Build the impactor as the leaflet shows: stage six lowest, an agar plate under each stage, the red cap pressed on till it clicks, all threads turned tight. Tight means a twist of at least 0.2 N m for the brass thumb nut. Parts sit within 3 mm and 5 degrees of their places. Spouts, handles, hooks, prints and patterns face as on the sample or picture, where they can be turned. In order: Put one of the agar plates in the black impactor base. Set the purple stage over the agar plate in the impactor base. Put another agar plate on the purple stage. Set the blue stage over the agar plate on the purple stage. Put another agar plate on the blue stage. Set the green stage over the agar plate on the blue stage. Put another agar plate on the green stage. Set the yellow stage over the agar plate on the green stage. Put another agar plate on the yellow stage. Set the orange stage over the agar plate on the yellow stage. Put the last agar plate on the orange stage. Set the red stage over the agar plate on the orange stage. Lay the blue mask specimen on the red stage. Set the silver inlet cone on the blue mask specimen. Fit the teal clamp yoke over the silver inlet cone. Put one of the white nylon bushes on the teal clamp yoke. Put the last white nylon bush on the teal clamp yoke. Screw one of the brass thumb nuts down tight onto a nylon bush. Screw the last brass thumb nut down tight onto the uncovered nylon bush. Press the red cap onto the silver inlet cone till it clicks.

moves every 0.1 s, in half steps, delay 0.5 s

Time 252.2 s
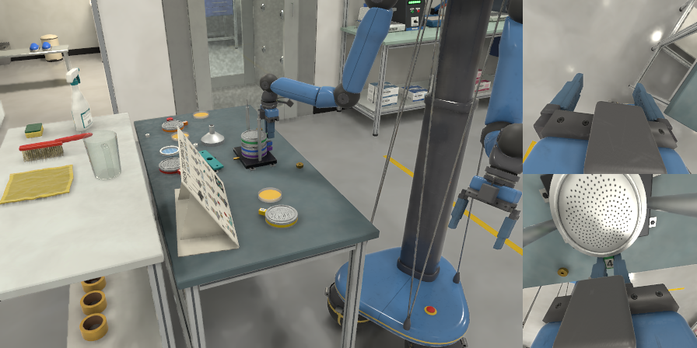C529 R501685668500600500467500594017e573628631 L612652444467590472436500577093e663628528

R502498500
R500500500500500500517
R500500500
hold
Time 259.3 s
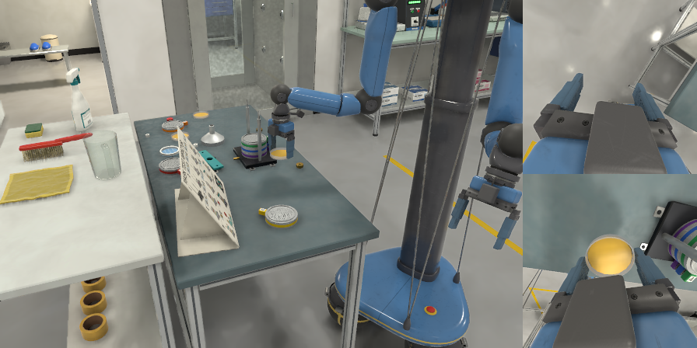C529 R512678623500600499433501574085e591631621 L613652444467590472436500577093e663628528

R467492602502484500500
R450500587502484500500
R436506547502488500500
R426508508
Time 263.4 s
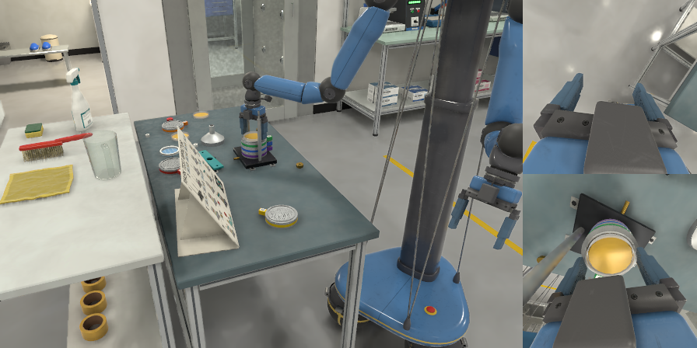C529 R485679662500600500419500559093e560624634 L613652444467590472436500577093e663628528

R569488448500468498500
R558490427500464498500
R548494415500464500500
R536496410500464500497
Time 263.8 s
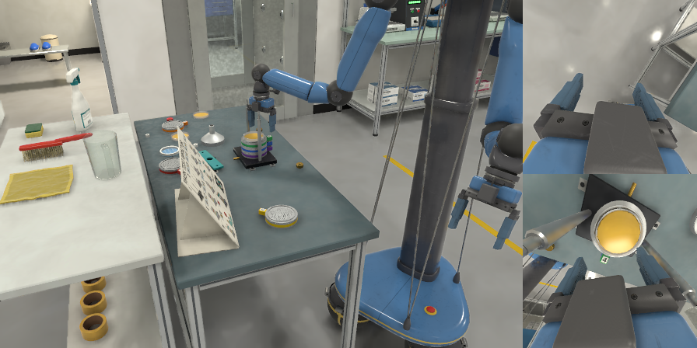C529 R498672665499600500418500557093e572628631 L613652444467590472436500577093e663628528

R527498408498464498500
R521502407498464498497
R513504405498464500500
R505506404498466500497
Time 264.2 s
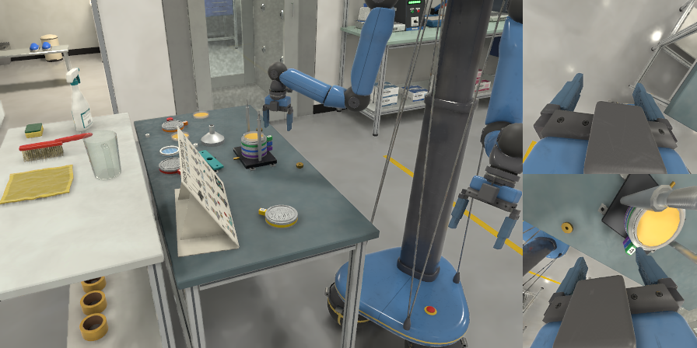C529 R512670653500600500406500535090e587631623 L613652444467590472436500576093e663628528

R499508404498466500500
R493510404500464500497
R487510403500464500500
R481512403498464500497
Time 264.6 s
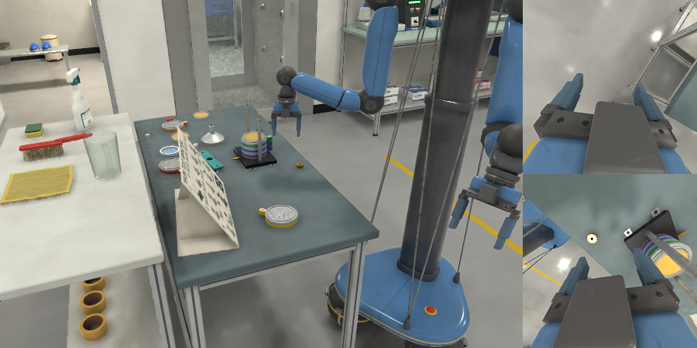C529 R518670635500600500401500512084e594631621 L613652444467590472436500576093e663628528

R477514403498464500500
R471516403498464500497
R465518404498464500500
R461520406498464500497
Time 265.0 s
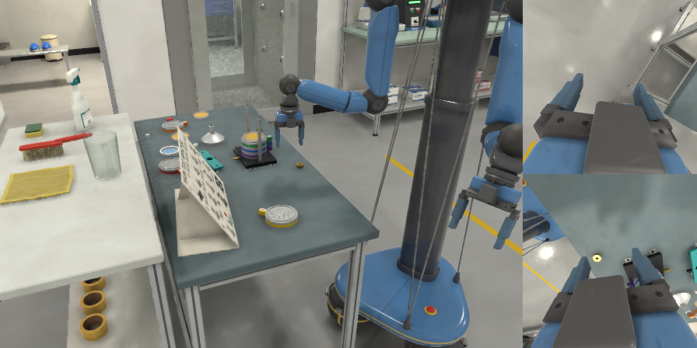C529 R519671614500600501401500485078e596631621 L613652444467590472436500577093e663628528

R457520406498466500500
R455522410498466500497
R452526412498464500500
R450528418498464500497
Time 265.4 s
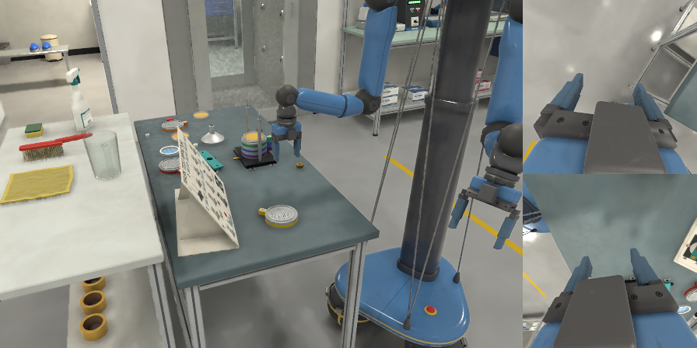C529 R513675590500600501411500455072e585630618 L613652444467590472436500577093e663628528

R452530424500464500500
R457534436500466502497
R461536450498470502500
R474532469498478500497
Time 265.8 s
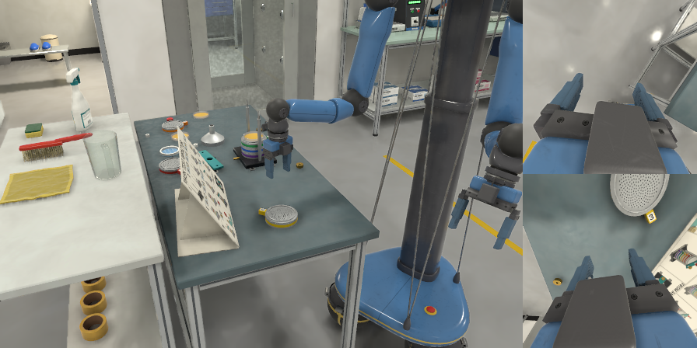C529 R506679573500600500424501435066e575628611 L613652444467590472436500577093e663628528

R485524487498484500500
R494512496498492500497
R498502500
R500500502500500502497
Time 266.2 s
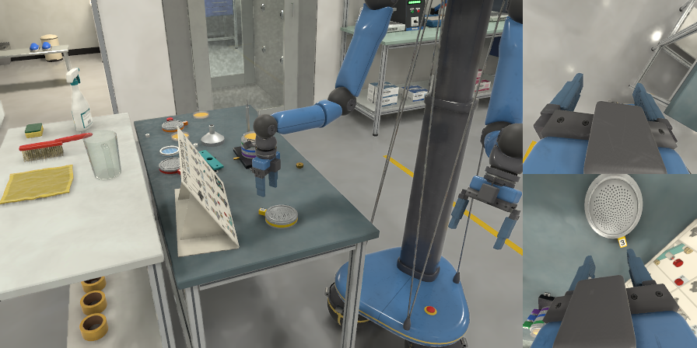C529 R495687555500600501447501415060e559621598 L612652444467590472436500577093e663628528

hold
R500498500500500500497
R500502500500500500477
R500520500
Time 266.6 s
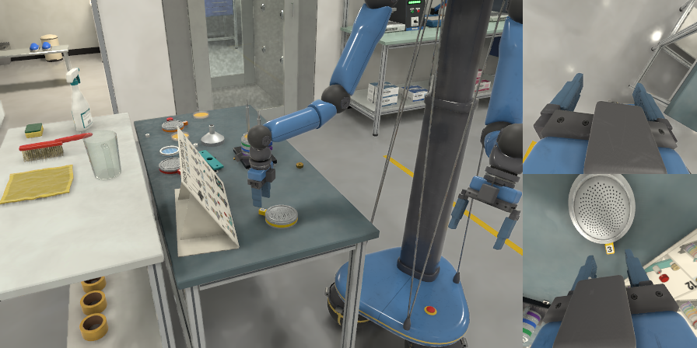C529 R492692552501600500456500410054e556619596 L612652444467590472436500577093e663628528

R500538500
R500542500
R500540500
R500534500
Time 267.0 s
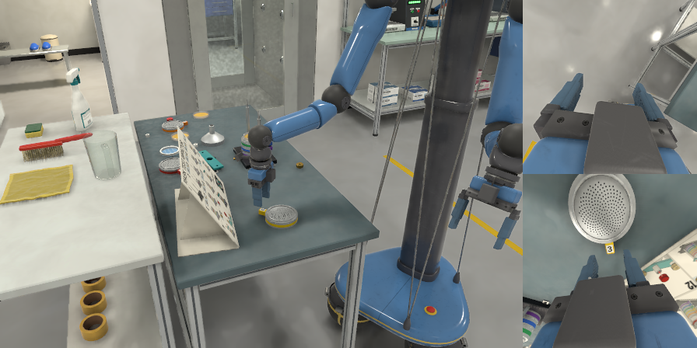C529 R492692552500600500456500410048e557620596 L613652444467590472436500577093e663628528

R500524500
R502512500
hold
hold
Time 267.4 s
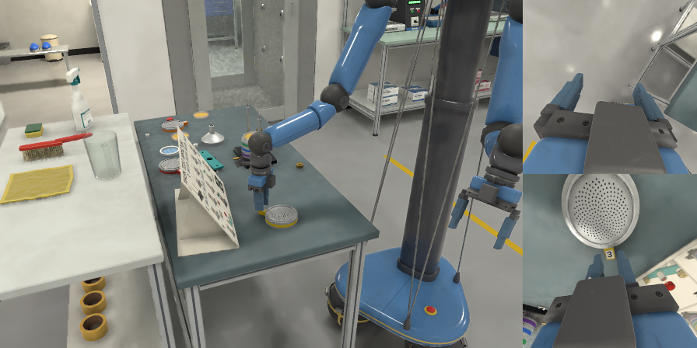C529 R492699552500600500456500410028e555619595 L613652444467590472436500577093e663628528

R500500502500500500472
hold
hold
hold
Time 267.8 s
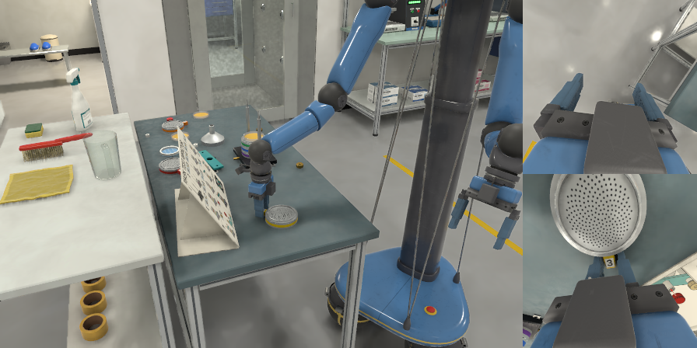C529 R492704552500600500456500410028e553617594 L613652444467590472436500577093e663628528

hold
hold
hold
hold
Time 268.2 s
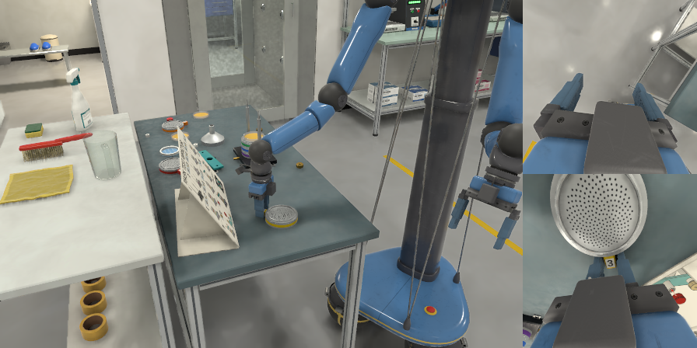C529 R492704552500600500456500410020e554617594 L613652444467590472436500577093e663628528

R500474500500502500500
R500450500500506500500
R502442500500518500500
R504444500500530498500
R506450500500536498500
R504456502500536500500
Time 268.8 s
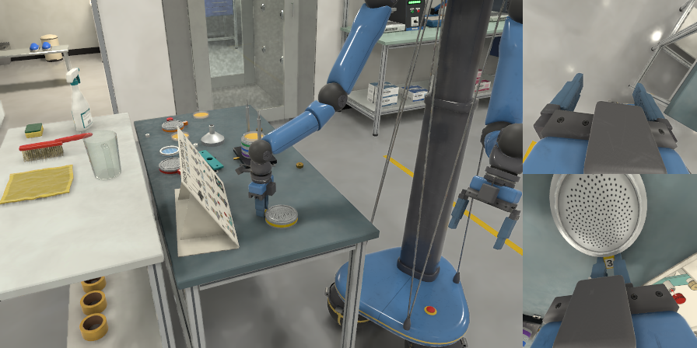C529 R492704552500600500455500410017e554617594 L613652444467590472436500577093e663628528

R504460502500536500500
R506462502498536498500
R506464502498536498500
R506464502500536498500
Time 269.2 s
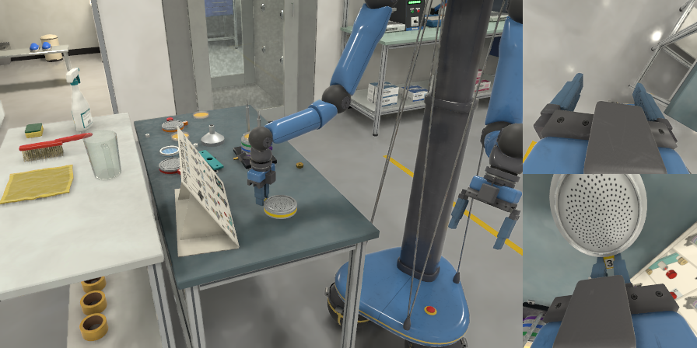C529 R492692552500600500441500419017e557620597 L613652444467590472436500577093e663628528

R506464500500536500500
R506464500500536500500
R506466502500536500500
R506466502500536498500
